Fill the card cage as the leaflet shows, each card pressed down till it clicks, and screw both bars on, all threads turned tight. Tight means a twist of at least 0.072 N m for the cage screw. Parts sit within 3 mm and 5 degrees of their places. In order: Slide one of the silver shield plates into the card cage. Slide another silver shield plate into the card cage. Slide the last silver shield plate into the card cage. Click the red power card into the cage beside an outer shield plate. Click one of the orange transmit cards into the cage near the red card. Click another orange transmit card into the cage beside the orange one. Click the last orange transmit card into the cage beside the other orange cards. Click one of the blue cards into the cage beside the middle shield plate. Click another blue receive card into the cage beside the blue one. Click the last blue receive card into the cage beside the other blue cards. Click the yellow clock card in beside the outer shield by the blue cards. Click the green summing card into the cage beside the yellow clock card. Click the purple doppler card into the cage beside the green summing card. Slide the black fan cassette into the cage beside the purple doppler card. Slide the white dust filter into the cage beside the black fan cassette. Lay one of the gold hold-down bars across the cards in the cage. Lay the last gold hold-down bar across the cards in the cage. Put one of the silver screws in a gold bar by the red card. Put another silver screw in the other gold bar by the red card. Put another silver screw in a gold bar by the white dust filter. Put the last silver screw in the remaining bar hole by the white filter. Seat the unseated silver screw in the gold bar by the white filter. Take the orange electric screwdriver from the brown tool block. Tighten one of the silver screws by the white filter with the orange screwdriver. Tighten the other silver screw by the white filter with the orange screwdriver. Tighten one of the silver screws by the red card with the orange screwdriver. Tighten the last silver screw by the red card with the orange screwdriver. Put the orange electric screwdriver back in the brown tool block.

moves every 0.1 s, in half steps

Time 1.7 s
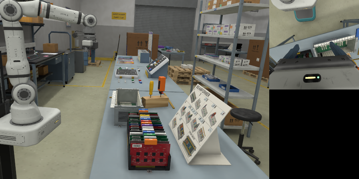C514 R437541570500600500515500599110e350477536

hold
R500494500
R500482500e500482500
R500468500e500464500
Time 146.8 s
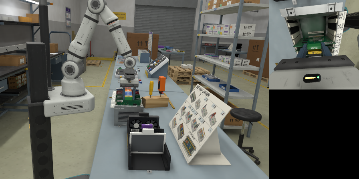C514 R494598587500600500400500495049e444460592

R500520500
hold
R500514500
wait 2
R500508500
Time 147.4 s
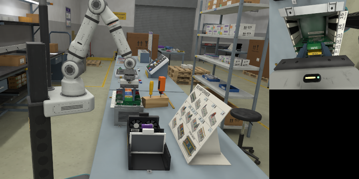C514 R494599587500600500400500495049e445461592

R500502500498500501515
hold
R500500500
R500500500500500500500
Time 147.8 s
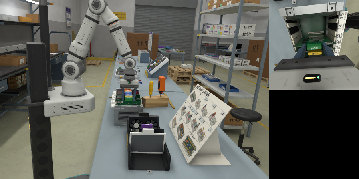C514 R494599587500600499400500495063e445461592

hold
hold
R500498500
R500486500
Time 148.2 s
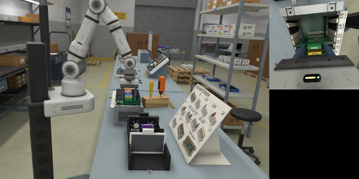C514 R494599587500600499400500495064e445461592

R501470498
R502444485
R507430465
R514442436
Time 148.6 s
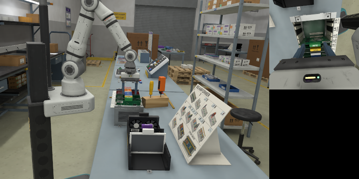C514 R495588584500600499400500495064e435457592

R521466412
R525486398
R524498395
R524502395
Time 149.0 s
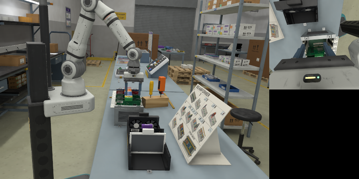C514 R500583560500600500400500495064e437459585

R524500395
R524500395
R524502395
R524502395500500500500
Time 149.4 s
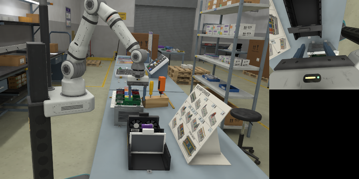C514 R506583537500600500400500495064e444463574

R524502395
R524502393
R524504393
R524510395
